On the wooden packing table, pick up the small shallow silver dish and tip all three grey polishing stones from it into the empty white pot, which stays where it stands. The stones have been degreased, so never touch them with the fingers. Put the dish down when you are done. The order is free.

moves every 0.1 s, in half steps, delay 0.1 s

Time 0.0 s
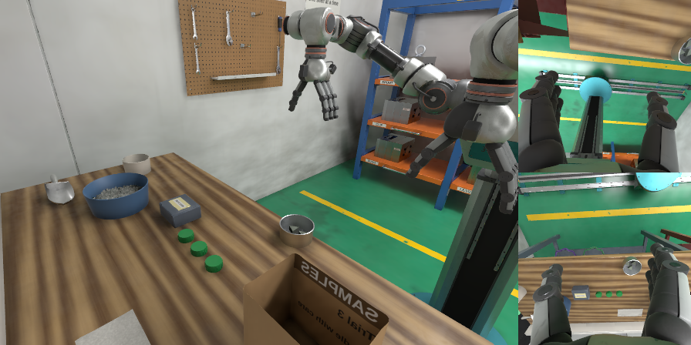C524 R540543460500600500568500427126t500425645i523574647m500574647r477574647e586487530 L591555360500600500432500573126t500576645i523426647m500426647r477426647e665513326

hold
R498502502
R490514504496500502500
R480532509490498504500
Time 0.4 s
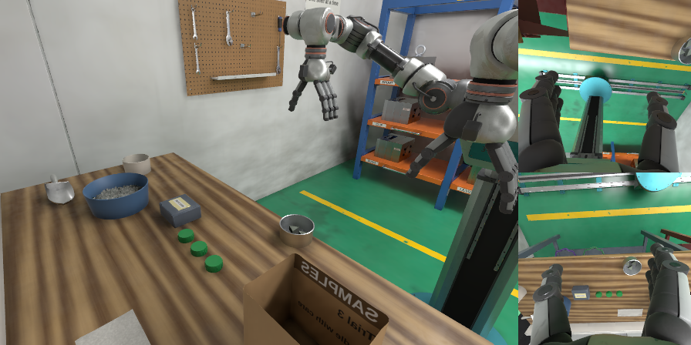C524 R540543461500600500568500427126t500425645i523574647m500574647r477574647e586488531 L591555360500600500432500573126t500576645i523426647m500426647r477426647e665513326

R469552514484496507500
R460574510478492511500e492578542
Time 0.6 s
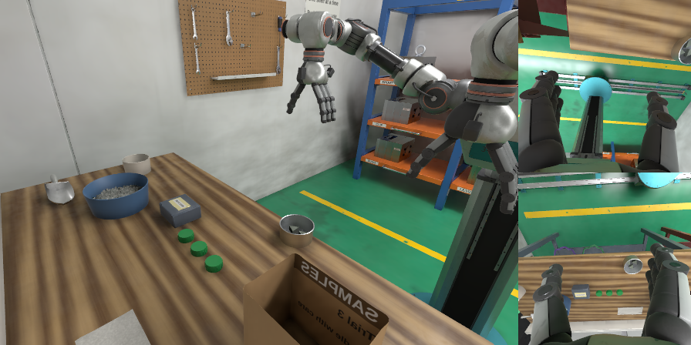C524 R538547462498600495569498428126t500425645i523574647m500574647r477574647e585495534 L591555360500600500432500573126t500576645i523426647m500426647r477426647e665513326

R458592498475488513500
R461604476473484517500
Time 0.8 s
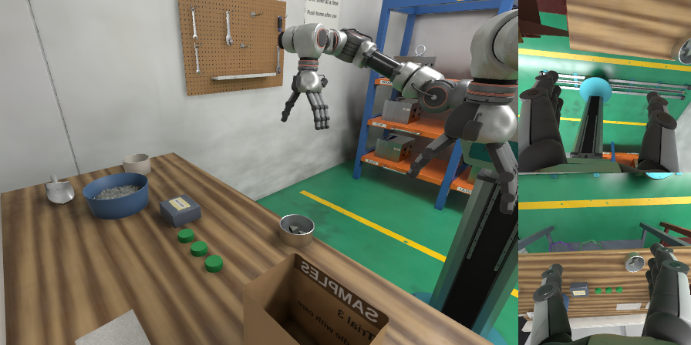C524 R533556462494599486572495431126t500425645i523574647m500574647r477574647e584505539 L591555360500600500432500573126t500576645i523426647m500426647r477426647e665513326

R467610447471480519500e477626519
R478608419469474521500e472636503
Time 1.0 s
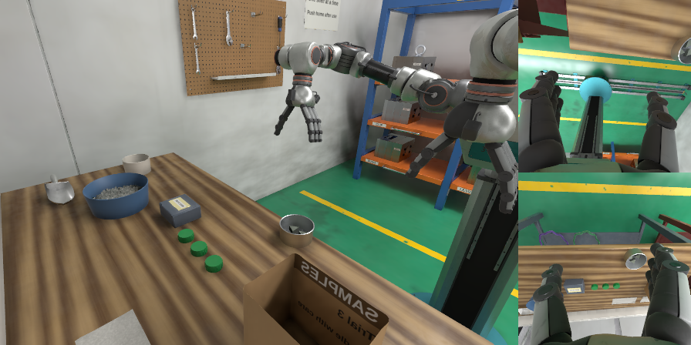C524 R529565460490597478575493434126t500425645i523574647m500574647r477574647e583511540 L591555360500600500432500573126t500576645i523426647m500426647r477426647e665513326

R491596392469470521500
R502578376471470523500e466614464
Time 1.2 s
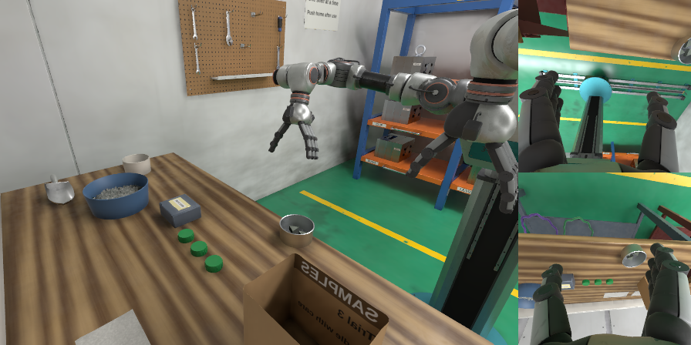C524 R526579449485592463583491446126t500425645i523574647m500574647r477574647e578533539 L591555360500600500432500573126t500576645i523426647m500426647r477426647e665513326

R514560371473470523500e470596455
R522538379475472521500e476574457
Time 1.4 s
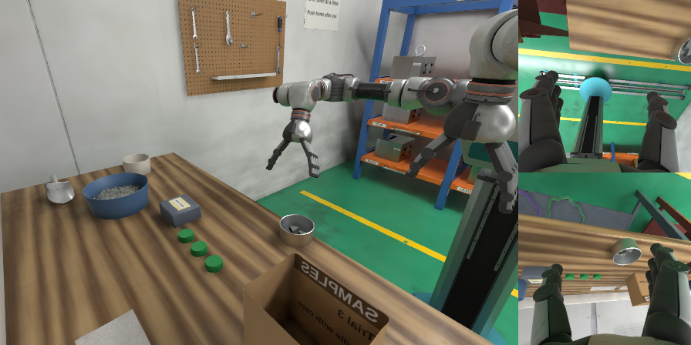C524 R527587435483586452590494456126t500425645i523574647m500574647r477574647e575544535 L591555360500600500432500573126t500576645i523426647m500426647r477426647e665513326

R525522401481478517500e480554459
R521510431487484513500e487534471
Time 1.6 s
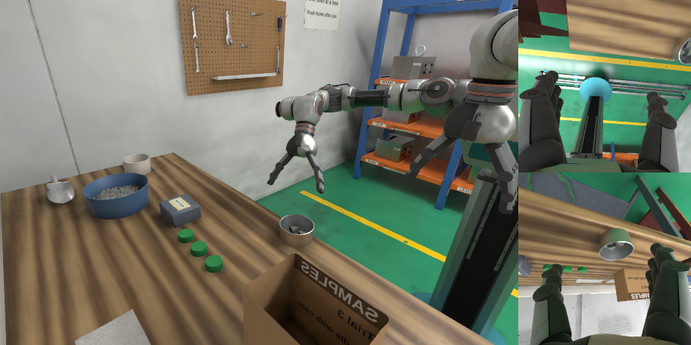C524 R529590424482581445593496464126t500425645i523574647m500574647r477574647e573548532 L591555360500600500432500573126t500576645i523426647m500426647r477426647e665513326

R510504463492492508500
R503502488
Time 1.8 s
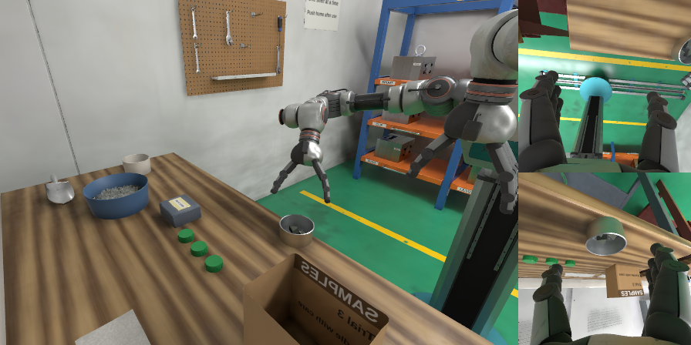C524 R531591416482578440595499470126t500425645i523574647m500574647r477574647e572552528 L591555360500600500432500573126t500576645i523426647m500426647r477426647e665513326

hold
hold
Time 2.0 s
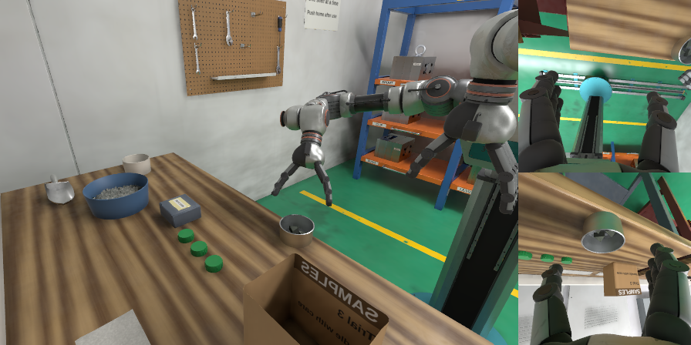C524 R531592414481577439596500471126t500425645i523574647m500574647r477574647e571553528 L591555360500600500432500573126t500576645i523426647m500426647r477426647e665513326

R496524490t500501500i500499500m500499500r500499500
R493548478500498498500t500507500i500493500m500493500r500493500
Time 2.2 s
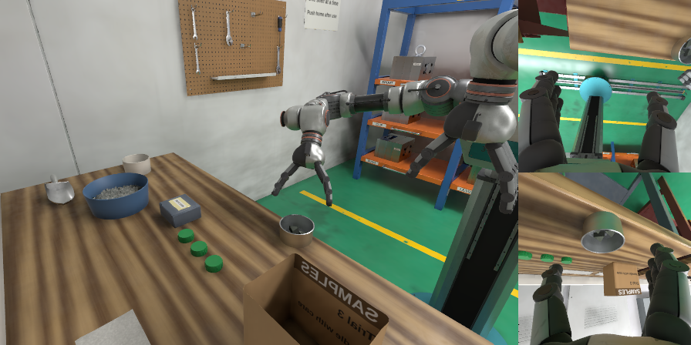C524 R531592414481577439596500471126t500425645i523574647m500574647r477574647e571553528 L591555360500600500432500573126t500576645i523426647m500426647r477426647e665513326

R491564470t500512500i500488500m500488500r500488500
R491566470t500511500i500489500m500489500r500489500
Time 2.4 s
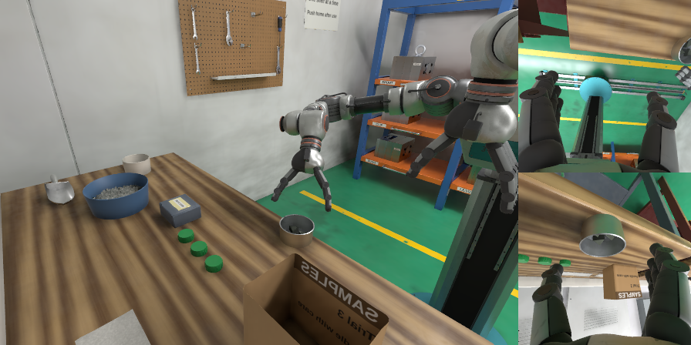C524 R530598411482577438596499472122t500429646i523569647m500569647r477569647e571559524 L591555360500600500432500573126t500576645i523426647m500426647r477426647e665513326

R493558474t500509499i500490499m500490499r500490499
R495546478t500507499i500489499m500489499r500489499
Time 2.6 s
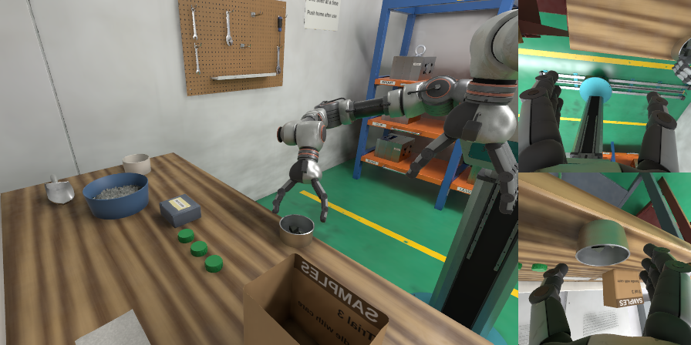C524 R530604409483577438596499472110t500435646i523562647m500562647r477562647e570562522 L591555360500600500432500573126t500576645i523426647m500426647r477426647e665513326

R497532484t500506500i500489500m500489500r500489500
R498520492t500506500i500495500m500495500r500495500
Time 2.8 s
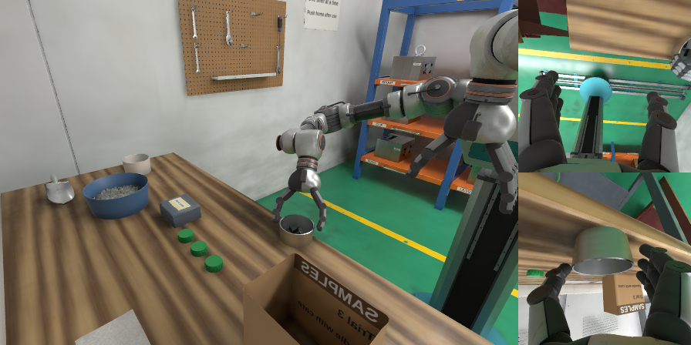C524 R529610406482577438596499472097t500440645i523554646m500554646r477554646e570566518 L591555360500600500432500573126t500576645i523426647m500426647r477426647e665513326

R498508496t500507500i500494500m500494500r500494500
hold
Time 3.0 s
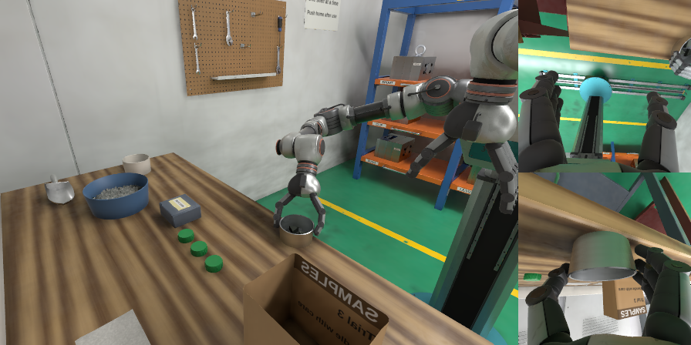C524 R529612405482577438596499472091t500442645i523551647m500551647r477551647e570567518 L591555360500600500432500573126t500576645i523426647m500426647r477426647e665513326

Rt500500501i500498500m500497500r500498500
Rt500504501i500497500m500494500r500497500
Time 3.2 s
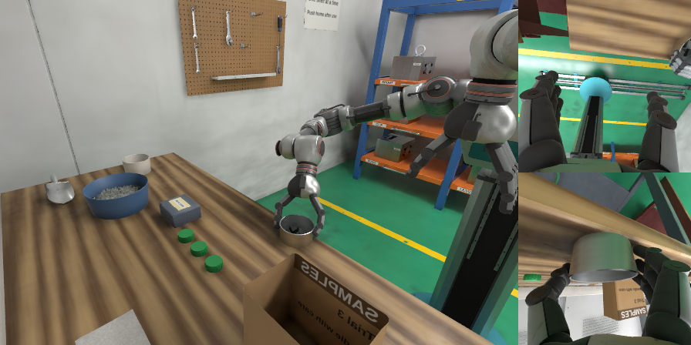C524 R529612405482577439596499471090t500443646i523548646m500550646r477548646e570567518 L591555360500600500432500573126t500576645i523426647m500426647r477426647e665513326

Rt500509501i500496500m500493500r500495500
Rt500510501
Rt500515500i500491500m500488500r500491500
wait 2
Rm500488500
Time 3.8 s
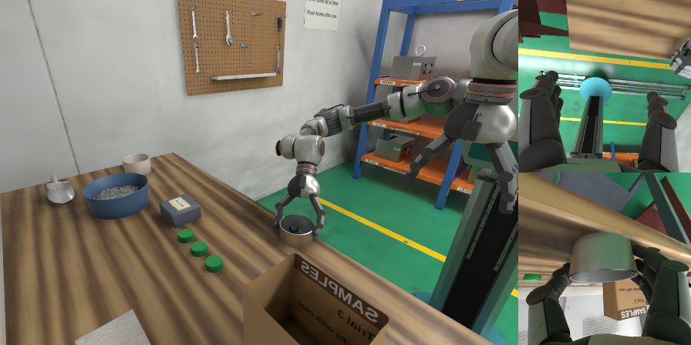C524 R528612405482577439596499471088t500444645i523546647m500550646r477547646e570567518 L591555360500600500432500573126t500576645i523426647m500426647r477426647e665513326

R500498500
R500486502498500502500
R500468502498502502500
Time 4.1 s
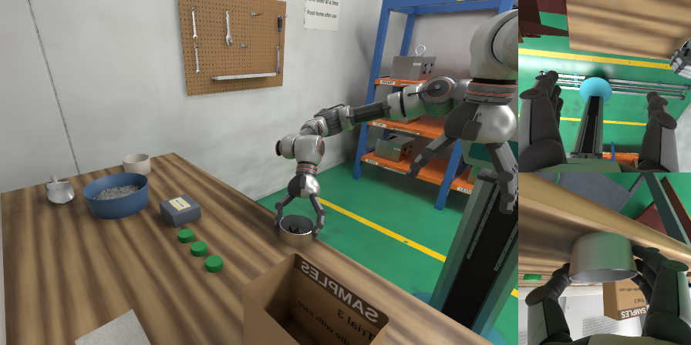C524 R528612405482577439596499471088t500444645i523546647m500550646r477547647e570567518 L591555360500600500432500573126t500576645i523426647m500426647r477426647e665513326

R500442500
R502418500
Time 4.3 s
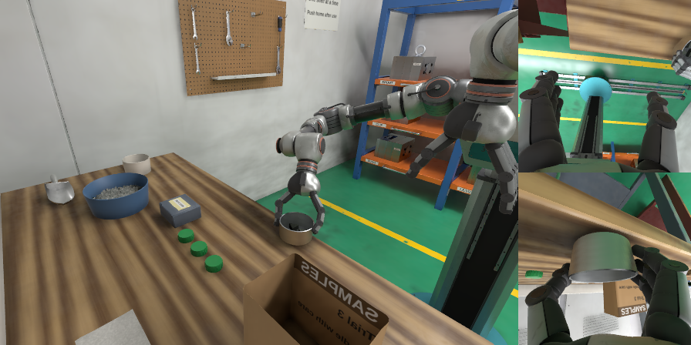C524 R528607405481576438596500471088t500444645i523546647m500550646r477547647e570564519 L591555360500600500432500573126t500576645i523426647m500426647r477426647e665513326

R500404500
R500404500
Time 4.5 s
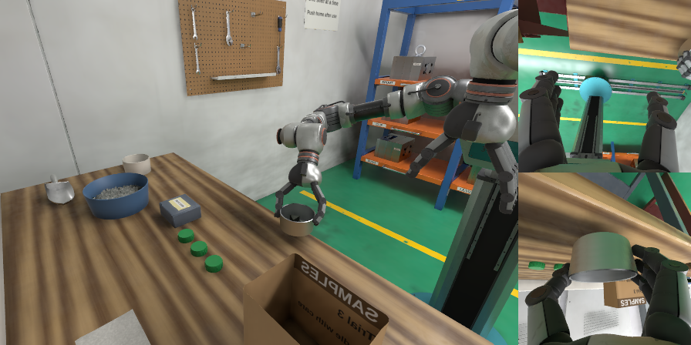C524 R529597405481576438596500471088t500444645i523546647m500550646r477547647e568561519 L591555360500600500432500573126t500576645i523426647m500426647r477426647e665513326

R500422500
R500442500
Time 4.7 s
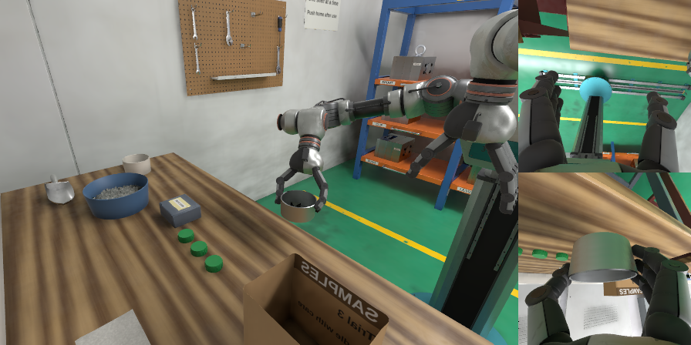C524 R528587405481576438596500471088t500444645i523546647m500550646r477547647e567559518 L591555360500600500432500573126t500576645i523426647m500426647r477426647e665513326

R500470500
hold
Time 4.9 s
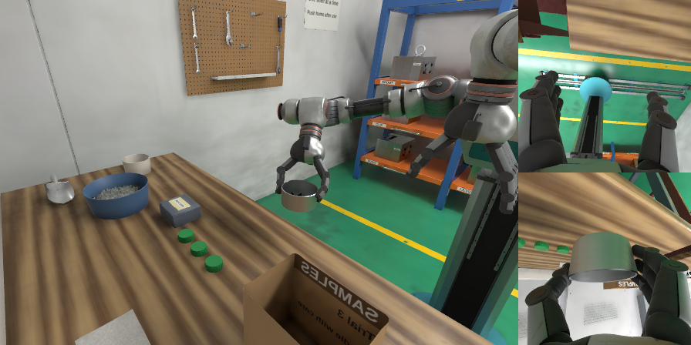C524 R528582405481576438596500471088t500444645i523546647m500550646r477547647e567558517 L591555360500600500432500573126t500576645i523426647m500426647r477426647e665513326

hold
hold
hold
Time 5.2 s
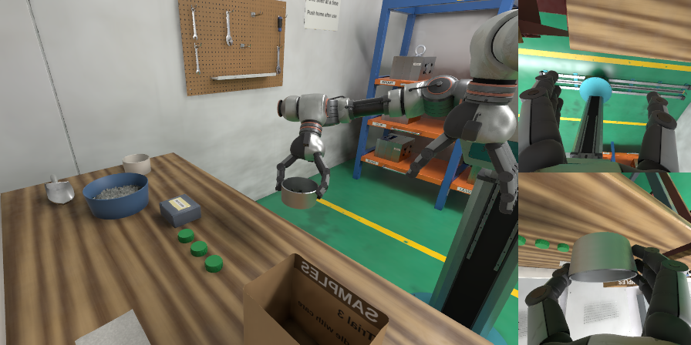C524 R528582405481576438596500471088t500444645i523546647m500550646r477547647e567558517 L591555360500600500432500573126t500576645i523426647m500426647r477426647e665513326

B500499500
B500494500
B500487500
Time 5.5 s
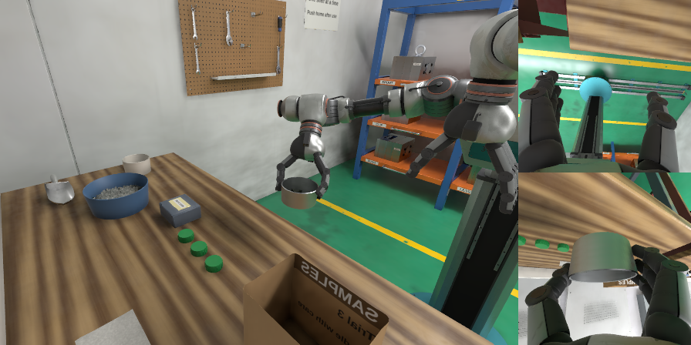C524 R528582406481576438596500471088t500444645i523546647m500550646r477547647e566558518 L590555360500600500432500573126t500576645i523426647m500426647r477426647e664513326

R498500502 B499481500
B499474500
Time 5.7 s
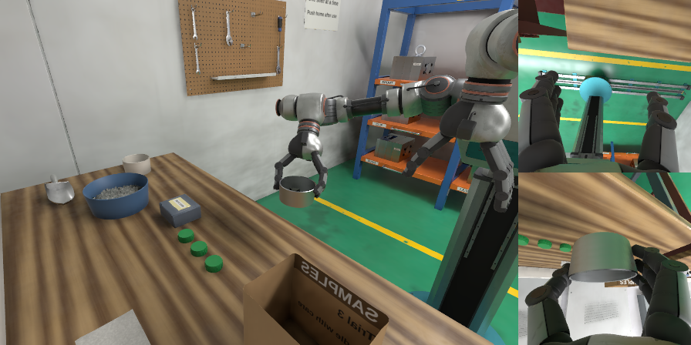C524 R526582409481576438596500471088t500444645i523546647m500550646r477547647e563558521 L588555363500600500432500573126t500576645i523426647m500426647r477426647e661513329

B500468500
B499462500
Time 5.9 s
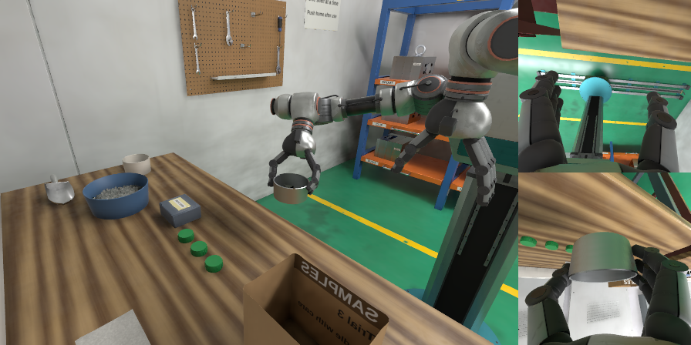C524 R521581414481576438596500471088t500444645i523546647m500550646r477547647e559558526 L583555369500600500432500573126t500576645i523426647m500426647r477426647e657513334

B498457500
B499452500
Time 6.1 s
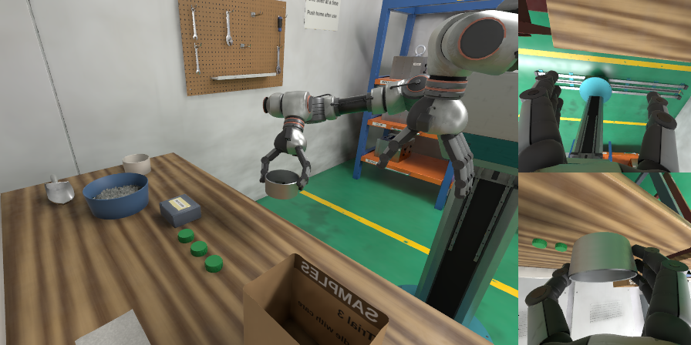C524 R515582421481576438596500471088t500444645i523546647m500550646r477547647e553558533 L577555375500600500432500573126t500576645i523426647m500426647r477426647e651513341

B499447500
B498443500
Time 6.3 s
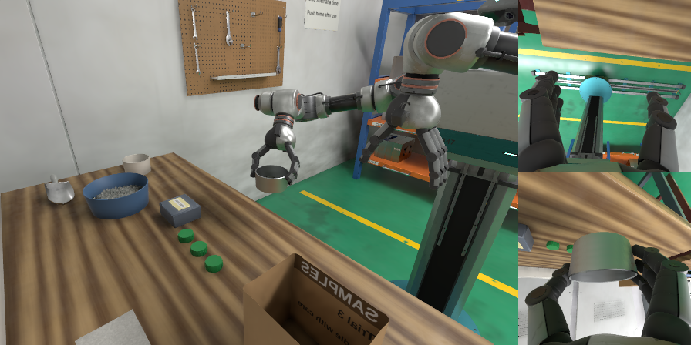C524 R507582429481576438596500471088t500444645i523546647m500550646r477547647e545558541 L570555384500600500432500573126t500576645i523426647m500426647r477426647e643513350

B499439501
B499435501
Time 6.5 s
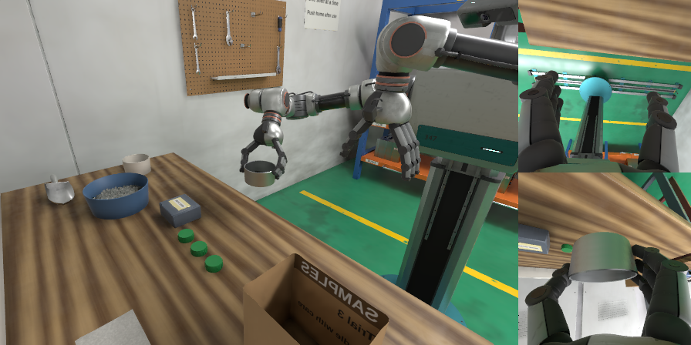C524 R498582439481576438596500471088t500444645i523546647m500550646r477547647e536558551 L561555394500600500431500573126t500576645i523426647m500426647r477426647e634513359

B498433500
B498431500
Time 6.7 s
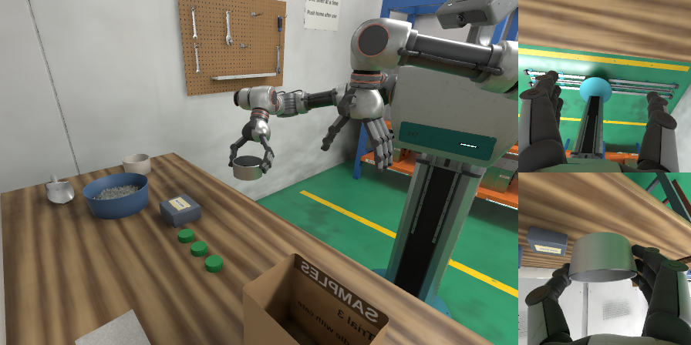C524 R489582450481576438596500471088t500444645i523546647m500550646r477547647e526558562 L551555405500600500431500573126t500576645i523426647m500426647r477426647e625513370

B498429500
B498427500
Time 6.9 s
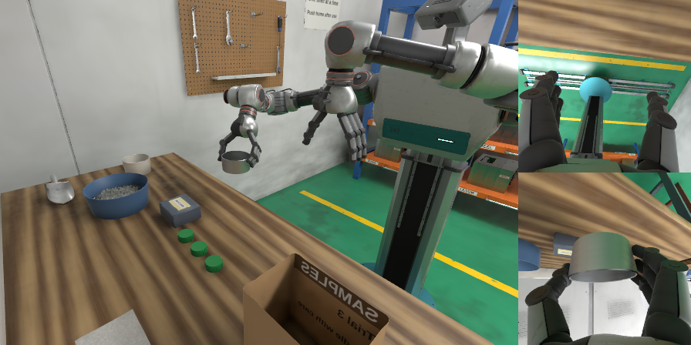C524 R478582462481576438596500471088t500444645i523546647m500550646r477547647e516558574 L541555416500600500431500573126t500576645i523426647m500426647r477426647e614513382

B498427500
B498428500
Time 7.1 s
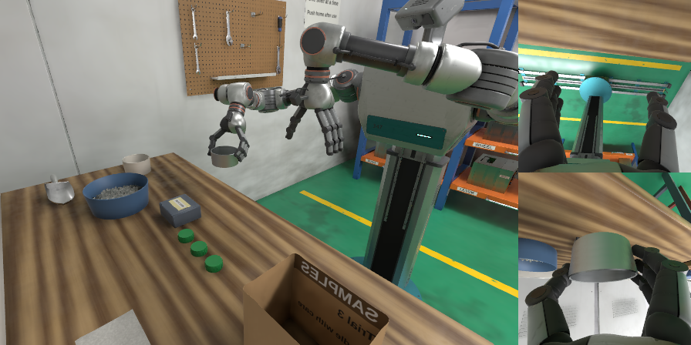C524 R468582474481576438596500471088t500444645i523546647m500550646r477547647e505558586 L530555428500600500431500573126t500576645i523426647m500426647r477426647e604513394

B498429500
B498430501
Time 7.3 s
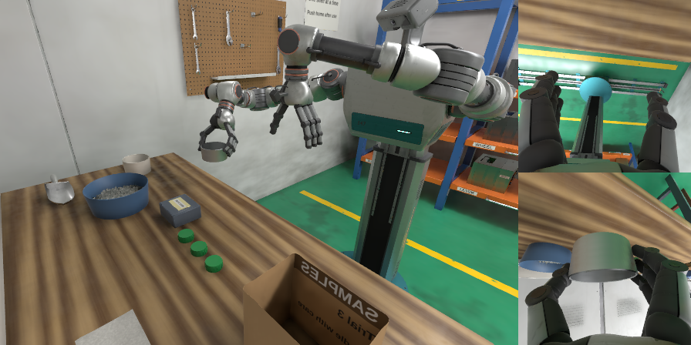C524 R460582483481576438596500471088t500444645i523546647m500550646r477547647e500558592 L522555437500600500431500573126t500576645i523426647m500426647r477426647e598513400

B498431501
B499434500
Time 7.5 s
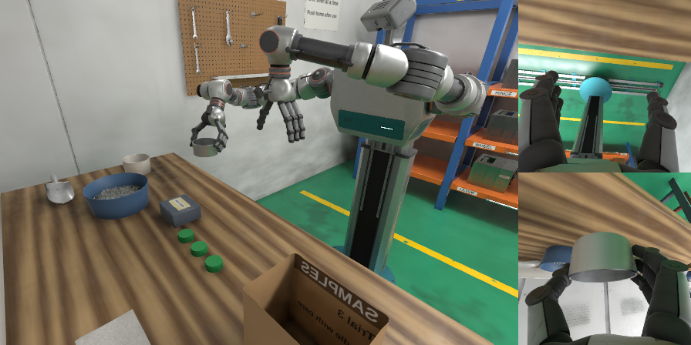C524 R450582494481576438596500471088t500444645i523546647m500550646r477547647e490558603 L512555449500600500431500573126t500576645i523426647m500426647r477426647e588513411

B499437500
B498441500
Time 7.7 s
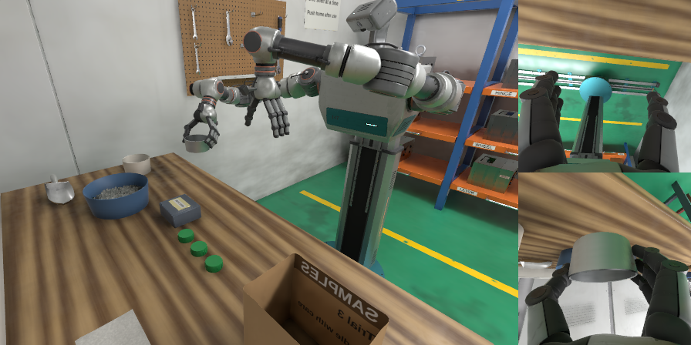C524 R437582507481576438596500471088t500444645i523546647m500550646r477547647e475558619 L500555462500600500431500573126t500576645i523426647m500426647r477426647e574513427

B498445500
B498450500
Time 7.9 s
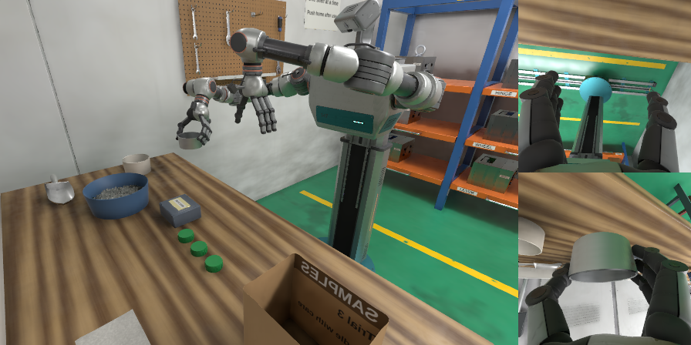C524 R431582514481576438596500471088t500444645i523546647m500550646r477547647e471558624 L494555469500600500431500573126t500576645i523426647m500426647r477426647e570513432

B499455500
B499460500
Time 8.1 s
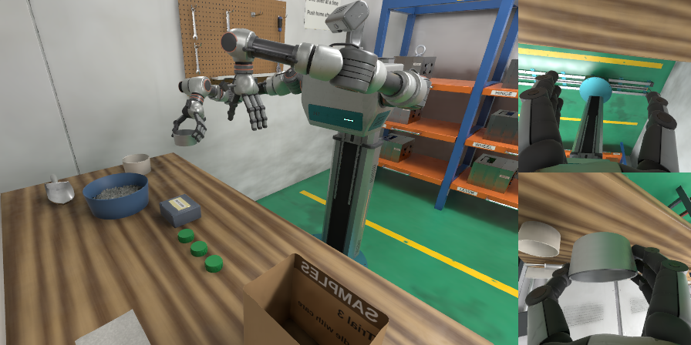C524 R423582524481576438596500471088t500444645i523546647m500550646r477547647e461558636 L485555479500600500431500573126t500576645i523426647m500426647r477426647e559513444

B499465500
B500471500
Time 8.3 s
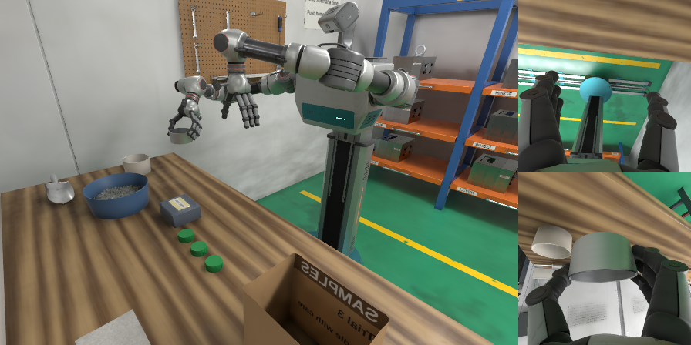C524 R417582529481576438596500471088t500444645i523546647m500550646r477547647e455558641 L480555484500600500431500573126t500576645i523426647m500426647r477426647e554513450

B499478500
B499485500
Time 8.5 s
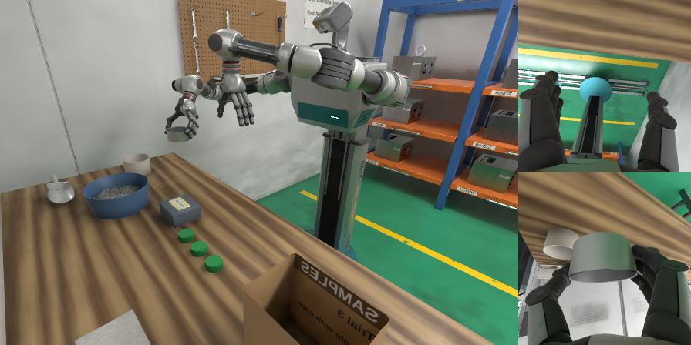C524 R415582533481576438596500471088t500444645i523546647m500550646r477547647e453558644 L477555488500600500431500573126t500576645i523426647m500426647r477426647e552513452

B500491500
hold
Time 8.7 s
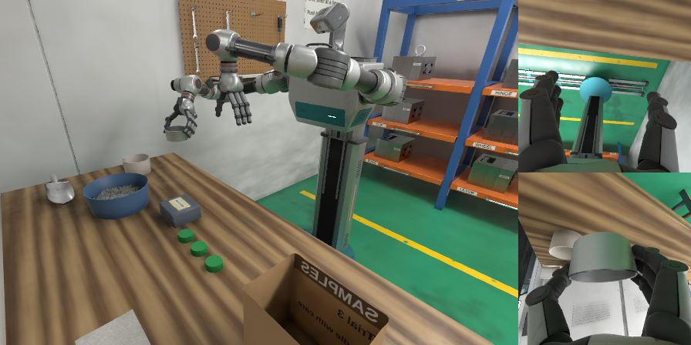C524 R413582535481576438596500471088t500444645i523546647m500550646r477547647e451558647 L475555490500600500431500573126t500576645i523426647m500426647r477426647e549513456

hold
hold
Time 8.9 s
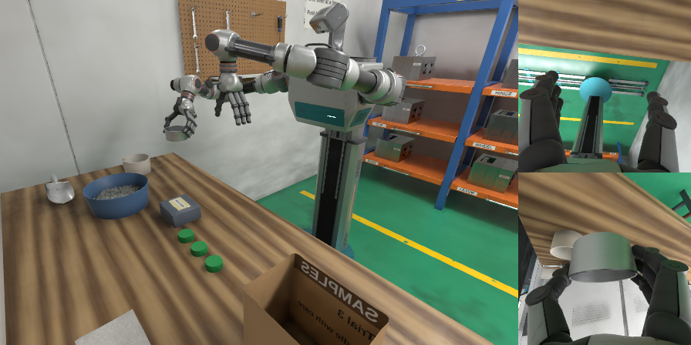C524 R413582535481576438596500471088t500444645i523546647m500550646r477547647e451558647 L475555490500600500431500573126t500576645i523426647m500426647r477426647e549513456

hold
hold
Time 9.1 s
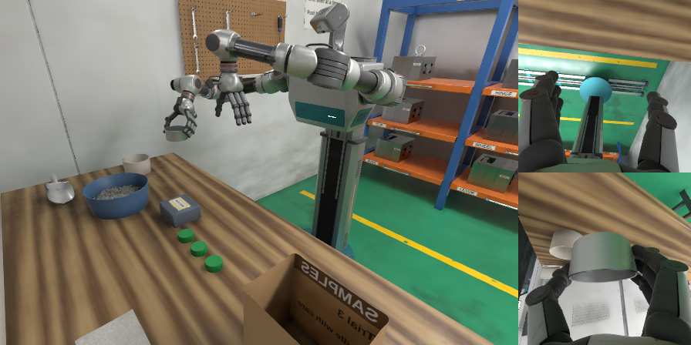C524 R413582535481576438596500471088t500444645i523546647m500550646r477547647e451558647 L475555490500600500431500573126t500576645i523426647m500426647r477426647e549513455

hold
hold
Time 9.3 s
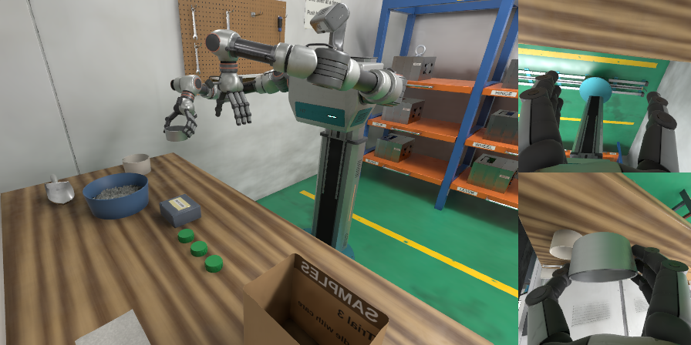C524 R413582535481576438596500471088t500444645i523546647m500550646r477547647e451558647 L475555490500600500431500573126t500576645i523426647m500426647r477426647e549513455

hold
R496498492500506496500
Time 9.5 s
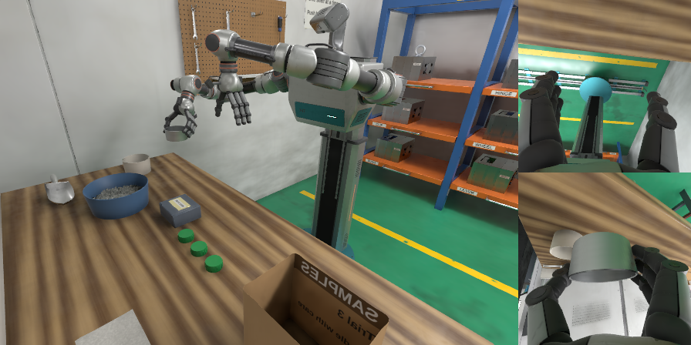C524 R413582535481576438596500471088t500444645i523546647m500550646r477547647e451558647 L475555490500600500431500573126t500576645i523426647m500426647r477426647e549513455

R491496484502514492500
R485496477503524488500
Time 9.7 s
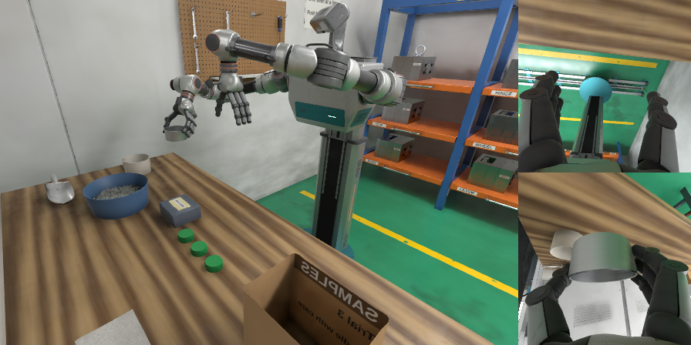C524 R412581533481577439594497466088t500444645i523546647m500550646r477547647e449559644 L475555490500600500431500573126t500576645i523426647m500426647r477426647e549513455

R481496471503530486500
R478496467503532484500
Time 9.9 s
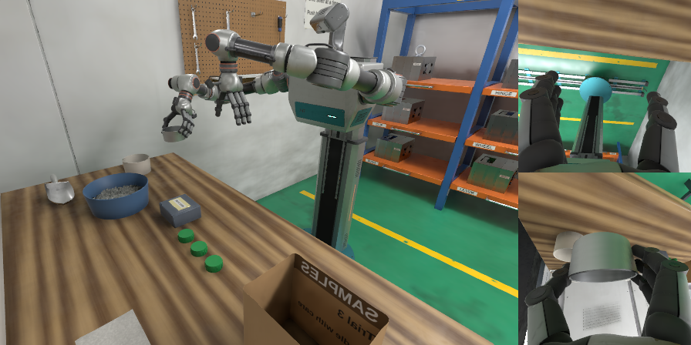C524 R410581531479578442591494459088t500444645i523546647m500550646r477546647e449559642 L475555490500600500431500573126t500576645i523426647m500426647r477426647e549513456

R478496467503532484500
R478498467503532484500
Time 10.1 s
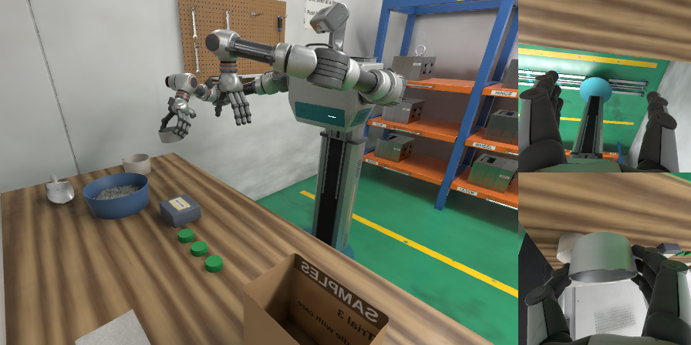C524 R408581528477580445585489448088t500444645i523546647m500550646r477546647e447560636 L475555490500600500431500573126t500576645i523426647m500426647r477426647e549513456

R478498467503532484500
R478500467503532484500
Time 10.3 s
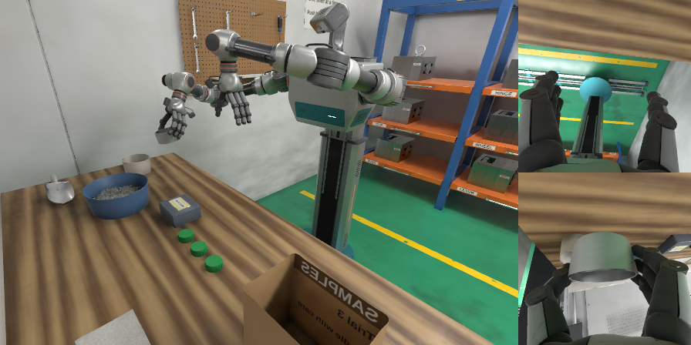C524 R405581524476583449577484438088t500444645i523546647m500550646r477546647e445561630 L475555490500600500431500573126t500576645i523426647m500426647r477426647e549513456

R480500467503532484500
R480502467503532484500
